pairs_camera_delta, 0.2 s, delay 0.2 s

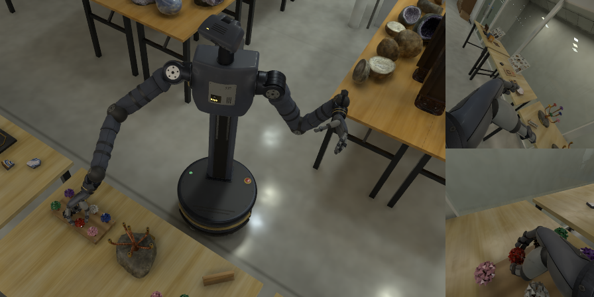R -624 316 1697, 9 96 26, -97 14 -18, 36, tips 15 21 124, 24 71 125, 6 73 125, -10 40 60, -21 40 54. L 432 -38 1614, -79 55 -26, -61 -66 44, 96, tips 15 12 123, 21 -106 124, 4 -106 125, -13 -107 122, -28 -104 102. Base. Camera 1618, 5 -62 -78

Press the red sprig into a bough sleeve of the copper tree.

R: position x=+6 y=-16 z=-26 grip=-15 thumb thumb_x=+1 thumb_y=+14 thumb_z=-3 index index_x=-1 index_y=-7 index_z=-1 middle middle_x=+0 middle_y=-8 middle_z=-2 ring ring_x=+0 ring_y=+0 ring_z=-1 little little_x=+0 little_y=+1 little_z=-2 | L: position x=+0 y=+0 z=+0 | base forward=+0 left=+0 turn_left=+0.0
